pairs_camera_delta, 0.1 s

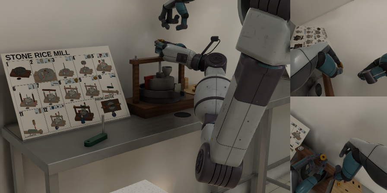R 116 -276 1479, -4 96 28, -70 -22 68, 21, tips 24 29 134, 25 87 135, 9 54 93. L 64 -213 1446, -44 -41 80, 89 -6 46, 3, tips 22 -41 153, 24 -72 155, 9 -56 79. Base. Camera 419, 0 -97 -25

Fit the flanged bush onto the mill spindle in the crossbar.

R: position x=+0 y=+0 z=+0 grip=+1 thumb thumb_x=+0 thumb_y=+0 thumb_z=+0 index index_x=+0 index_y=+0 index_z=+0 middle middle_x=+0 middle_y=+0 middle_z=+0 | L: position x=-1 y=+3 z=+4 rotation rx=+2.5 ry=+0.6 rz=-4.6 grip=-3 thumb thumb_x=+3 thumb_y=-16 thumb_z=-5 index index_x=+2 index_y=+15 index_z=-6 middle middle_x=+0 middle_y=+1 middle_z=+1 | base forward=+0 left=+0 turn_left=+0.0
